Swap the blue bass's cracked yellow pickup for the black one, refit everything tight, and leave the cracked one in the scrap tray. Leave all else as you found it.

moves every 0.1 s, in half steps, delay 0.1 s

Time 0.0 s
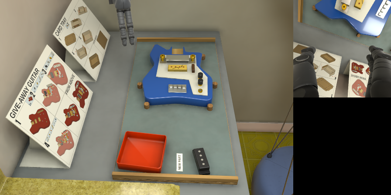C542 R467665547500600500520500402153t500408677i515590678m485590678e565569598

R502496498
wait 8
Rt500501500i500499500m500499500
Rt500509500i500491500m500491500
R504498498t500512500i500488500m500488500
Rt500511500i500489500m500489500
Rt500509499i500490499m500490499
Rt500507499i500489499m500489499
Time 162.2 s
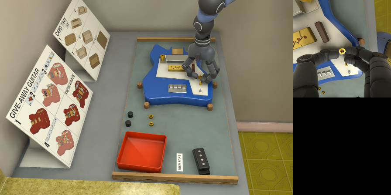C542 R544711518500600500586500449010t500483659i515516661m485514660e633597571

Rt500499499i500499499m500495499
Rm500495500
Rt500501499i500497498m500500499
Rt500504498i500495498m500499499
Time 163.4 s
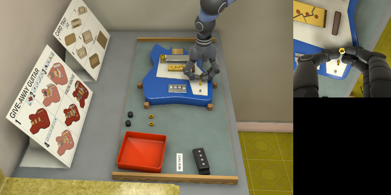C542 R546711518500600500594500535006t500484658i515515661m485508658e634593570

R504498502498420500500t500502499i500496499m500499500
R502498500500448502500t500499500i500499500m500501500e504498500
Rt500498500i500501500m500503501
R500498498500508500500t500496500i500503500m500504501
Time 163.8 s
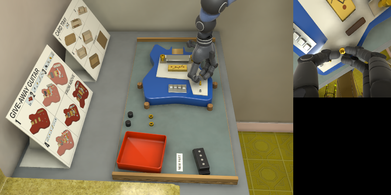C542 R546711518500600500571500570007t500483658i515516661m485509658e635592570

R498498496500538498500t500495500i500504500m500505501
R498496496502570500500t500497500i500504500m500505500e496512504
R496496496502590500500i500502499m500507500
R496496494500594500500e496516504
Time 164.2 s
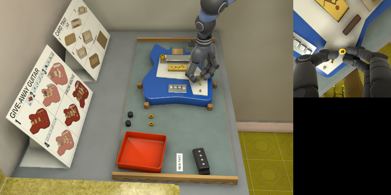C542 R546711518500600500592500539015t500479658i515519661m485513659e634594571

R494498496500594500500m500504501
R494496498502596500500m500502501e496516504
R496498500502592498500t500505500i500497500m500498501
R498498498500566500500t500506500i500495500m500496501
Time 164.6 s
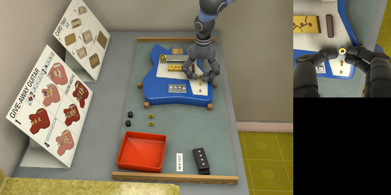C542 R544711518500600500595500469018t500479658i515520660m485518660e633596571

R498498496500536500500
Rt500504500i500495500m500495500
Rt500498500i500500499m500495500
R502498498500500500500m500495500
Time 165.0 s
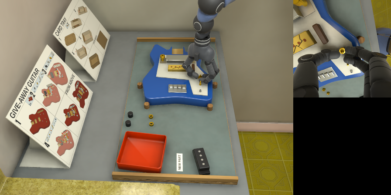C542 R544711518500600500585500447009t500484659i515516661m485513660e633597572

R502498498m500495500
Rt500502499i500498500m500500499e502496500
R502496496500492500500t500505498i500497499m500499498
R502496496500478500500i500496499
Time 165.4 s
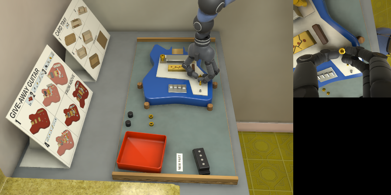C542 R544711518500600500586500449007t500483658i515515660m485509659e633596571

R504498496500448500500
R506498496500418502500m500499500e506494500
R508498496500406502500t500504498i500496499
R508496498500406500500
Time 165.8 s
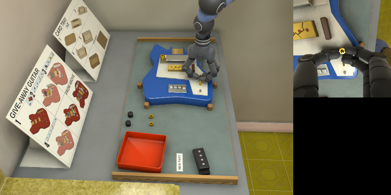C542 R545711518500600500600500499006t500484658i515515660m485508659e634595571

R506498500500408500500t500505497i500495498m500498499e504490498
R506498500498406500500t500506497i500494498
R506498500498418500500t500503499i500497499
R504498500500446500500t500499500i500499500m500501501e504496500
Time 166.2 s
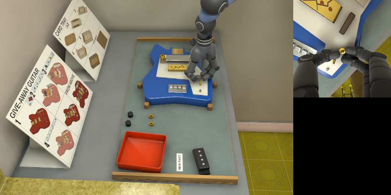C542 R546711518500600500582500557005t500484658i515516660m485507658e635593570

R502498500500476502500t500498500i500501500m500503501
R500498498500504500500t500497500i500503500m500505501
R498498496500536500500t500496500i500504500m500505500
R496498494502568500500t500496500i500504500m500504500e496510502
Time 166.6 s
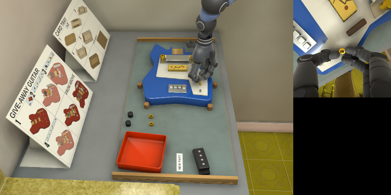C542 R546712518500600499579500561011t500481658i515518660m485511659e635593570

R496496496502588500500t500498500m500505500
R496496496502594500500i500500499m500506501
R496498496500596500500i500499500e496516506
R494498496500596500500m500504501
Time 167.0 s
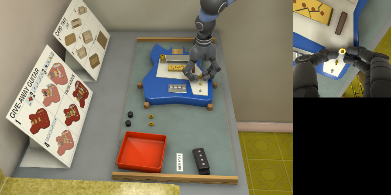C542 R545712518500600500600500497017t500479658i515519660m485517659e634595571

R494496498500592500500t500504500i500498500m500498500
R496498500500570498500t500506500i500495500m500496500e498512504
R498498498500538500500
R500496496502516500500t500504500i500495500m500496500
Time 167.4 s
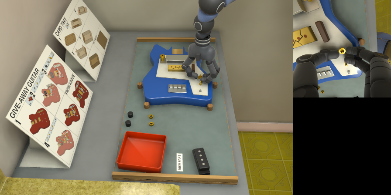C542 R544712518500600499586500450011t500483658i515517660m485515660e634597572

Rt500499500i500500499m500496501
Ri500501499m500496500
Rm500495500
R502498498500498500500t500501500i500499500m500500499
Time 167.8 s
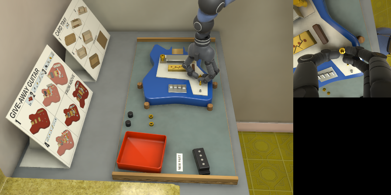C542 R544711518500600500584500446009t500483659i515516660m485511660e633597571

R502498498500492500500t500503498i500497499m500499499
R502496496500480500500t500502500i500499500m500499500
R504496496500452500500t500501500m500500501
R506496496500422500500t500503499i500498500m500499500e502494498
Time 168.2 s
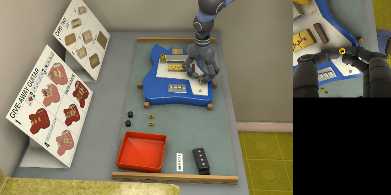C542 R544711518500600500593500463007t500483659i515516660m485509660e633596571

R508496496500408500500t500505497i500497498m500498498
R508496496498404502500t500506497i500495498m500497498e508490498
R508498500498406500500e508488498
R506498502500406500500t500506497m500497499e504490498
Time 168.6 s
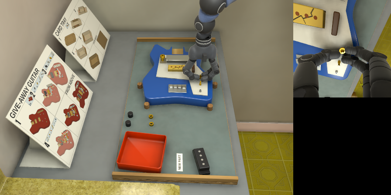C542 R545711518500600500597500524005t500484659i515516660m485507658e634593570

R506498502500416500500t500504498i500497499m500499500
R504498502500442502500t500500499i500499500m500501501
R502498500500474500500t500498500i500501500m500503501
R500498498500502500500t500497500i500503500m500505500
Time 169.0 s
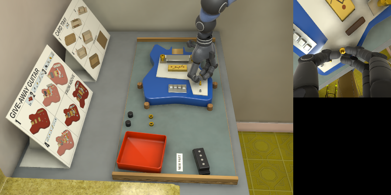C542 R546711518500600500572500570006t500484658i515516660m485507658e635592570

R498498496500532500500t500496500i500504500m500505500
R498496496500564500500t500496500i500504500m500505500e500510504
R496496494502586500500i500502500m500507501
R494496494502594500500t500499500i500499500m500507501e494514504
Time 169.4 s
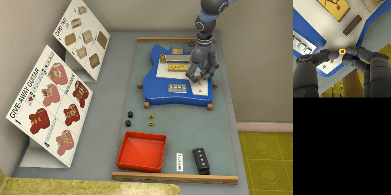C542 R546711518500600500591500542014t500480658i515520660m485512658e634593571

R494498496500596500500i500499500
R496498498500596500500m500503501e498516506
R496498500502594498500t500503500i500498500m500499501
R496496498502572500500t500506500i500495500m500496501
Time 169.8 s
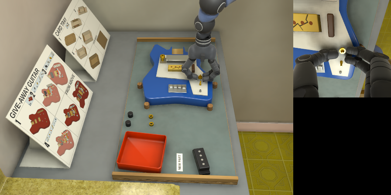C542 R544712518500600500596500472017t500479658i515519660m485518660e633596571

R498498496500540500500m500495500
R502498498500516500500t500504500i500495500m500495500
R502498498500506500500t500499500i500500499m500495500
Rm500495500
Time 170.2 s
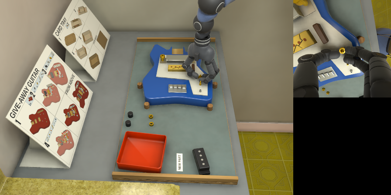C542 R544711518500600500584500446009t500483659i515516660m485512660e633597572

Ri500501500m500495500
Rt500502499i500498500m500500499
R500496498500492500500t500504498i500496499m500499498
R502496498500482500500t500507497i500494498m500498498
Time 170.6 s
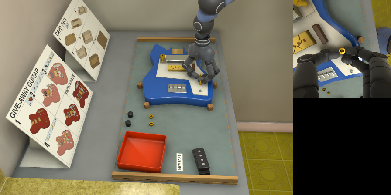C542 R544711518500600500586500448007t500483659i515516660m485509659e633597572

R504496496500456500500e500492496
R506496496500424500500m500497499
R508498496500406502500i500493497e506490498
R508498498500406502500t500507497e508490498
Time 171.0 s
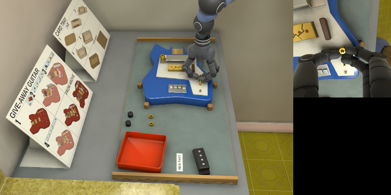C542 R545711518500600500599500487005t500484659i515516660m485507658e634595571

R508498500500408500500m500499500e504492498
R506498500498406500500e504494498
R506498502498414500500t500504498i500495498
R504498502500438500500t500500499i500498499
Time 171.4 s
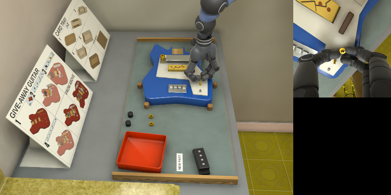C542 R546711518500600499580500559004t500484659i515516661m485506658e635592570

R502498500500468500500t500498500i500501500m500502500
R500498498500500500500t500497500i500502500m500503500
R500498498500528500500t500496500i500504500m500505500
R498498496502560500500t500495500i500505500m500507501e498508504
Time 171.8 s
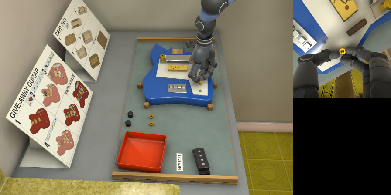C542 R546712518500600499578500563009t500482659i515518661m485508658e635593570

R496496494502586500500t500497500i500503500m500510502
R494496494502594500500t500499500i500500499e496512504
R494498496500594500500m500506501
R494498496500596500500i500498500
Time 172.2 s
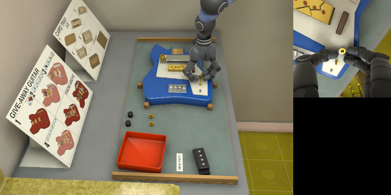C542 R545711518500600500600500501018t500479659i515520660m485517660e634595571

R496498498502596500500t500503499i500499500m500499500e496516506
R496496500502574500500t500506499i500495500m500495500
R498496498500542500500t500505500i500495500
R500498498500518500500t500504500i500495500m500495500
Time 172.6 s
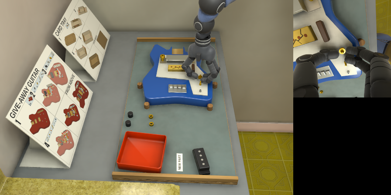C542 R544711518500600500587500451012t500483658i515518660m485516660e633597572

R502498498500506500500t500498500i500495500m500495500
Ri500500499m500495500
Ri500500499m500495500
Rt500501500i500499499m500501500
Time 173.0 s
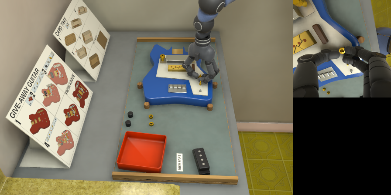C542 R544711518500600500584500447008t500482658i515515660m485510660e634597572

R500498496500498500500t500503499i500497499m500500499
R500496496500490500500t500506497i500495498m500499498
R502496496500474500500i500494498m500497498
R504496496500442500500t500504498e500492496
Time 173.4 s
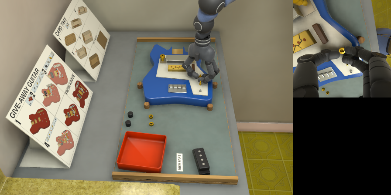C542 R544711518500600499589500455006t500483658i515515660m485509658e633597572

R506496496500416500500t500504498
R508496498500406500500e506490498
R508494498500406502500t500505498i500493497m500499500e508488498
R506492500500406502500e508488498
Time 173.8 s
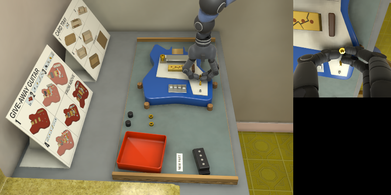C542 R545711518500600500599500511005t500484658i515515660m485507658e634594571

R506492500498406500500m500499500e506490498
R504494500500424500500i500492496m500499500e504494498
R502494500500452500500
R502496500500474500500
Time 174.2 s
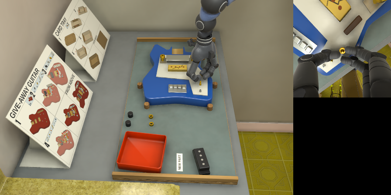C542 R546710518500600500573500569004t500484659i515516661m485506658e635591570

hold
hold
R500494498t500502499i500494497m500502501
R500478498
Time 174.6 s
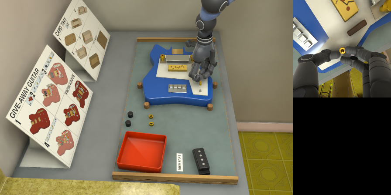C542 R546710518500600500570500572004t500484659i515516661m485506658e635591570

R496460494500504500500
R478460473500516500500m500501501
R453470449500528500500t500502499i500495498e448482469
R436486436502538500500e424486458
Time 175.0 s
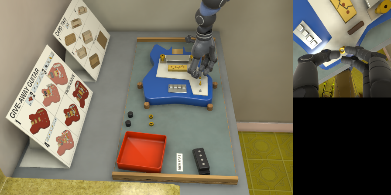C542 R541703513500600499577500563006t500484659i515515661m485508659e631587566

R430494428502544500500i500494498e416496455
R430500426500546500500t500503498e417504453
R430498428500546500500t500504498i500494497m500499499
R430496428500546502500
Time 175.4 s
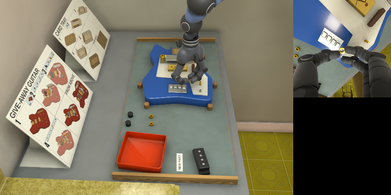C542 R527703500501600500593499538006t500483659i515515661m485508659e612586555

R428496426500546502500t500505497i500493496m500498499
R430502426500544500500
R434510432500540502500m500499500e429518446
R453536451502530502500
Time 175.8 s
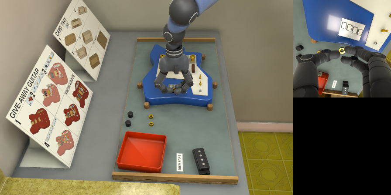C542 R509704483501600500600499501005t500483659i515515661m485506658e595589543

R476556471500518502500
R493564488
R498556498500502502500
R502542498t500504498i500494497m500501500
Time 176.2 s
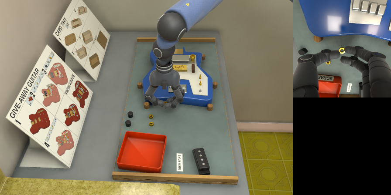C542 R506717480500600500600499492005t500483659i515515661m485506658e588597541

R502530496t500503499m500502501
R502514496t500502499i500495498
hold
hold
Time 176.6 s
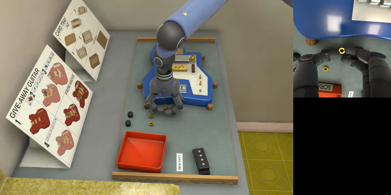C542 R506721479500600500600500492006t500483660i515514661m485508659e587600542

hold
R500500498
R500504498
R502506498
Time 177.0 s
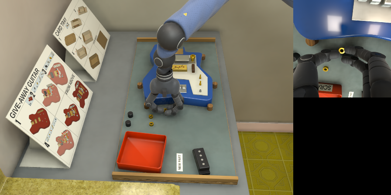C542 R505722480500600500600500492006t500483660i515514661m485508659e587601542

R502508498
R502496498
hold
hold
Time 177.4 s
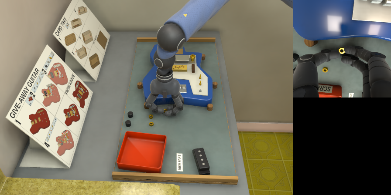C542 R506722480500600500600500492006t500483659i515514661m485508659e587601542

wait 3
Ri500497498
Rt500501499i500499499
Rt500499500i500501500
Rt500498500i500502500m500502500
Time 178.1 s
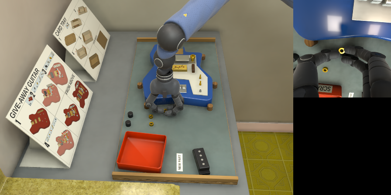C542 R506722480500600500600500492006t500483659i515514661m485508659e587601542

Rt500496500i500503500m500504500
Rt500494500i500506500m500511500
Rt500497500
Rm500508501
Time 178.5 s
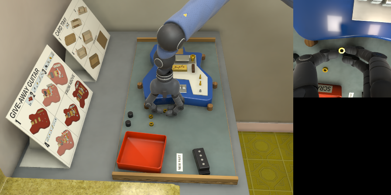C542 R506722480500600500600500492016t500478659i515518661m485514659e587601542

Rt500501499i500501499
hold
hold
hold
R500478498
